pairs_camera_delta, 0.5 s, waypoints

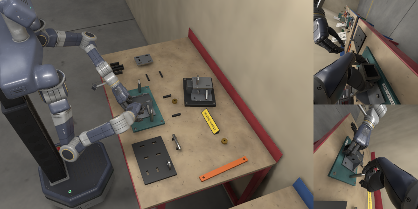R -81 58 1346, 48 35 81, -12 -88 45, 19, tips 15 30 124, 24 64 125, 6 64 125, -10 40 66, -22 39 60. L -156 3 1497, 45 46 77, -32 -72 62, 54, tips 16 -12 124, 24 -81 125, 7 -81 125, -10 -42 56, -22 -42 51. Base. Camera 1197, 0 -65 -76

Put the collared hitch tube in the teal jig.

R: position x=+42 y=+16 z=-12 rotation rx=+7.6 ry=+8.1 rz=+17.9 grip=+9 thumb thumb_x=+0 thumb_y=-5 thumb_z=+0 index index_x=+0 index_y=+4 index_z=+0 middle middle_x=+0 middle_y=+5 middle_z=+0 ring ring_x=+0 ring_y=+0 ring_z=+0 little little_x=+1 little_y=+0 little_z=-1 | L: position x=-3 y=-18 z=-21 rotation rx=+0.0 ry=+0.1 rz=+0.0 grip=+11 thumb thumb_x=+0 thumb_y=+7 thumb_z=+0 index index_x=+0 index_y=-7 index_z=+0 middle middle_x=+0 middle_y=-7 middle_z=+0 ring ring_x=+0 ring_y=+0 ring_z=+1 little little_x=+0 little_y=+0 little_z=+0 | base forward=+0 left=+0 turn_left=+0.0
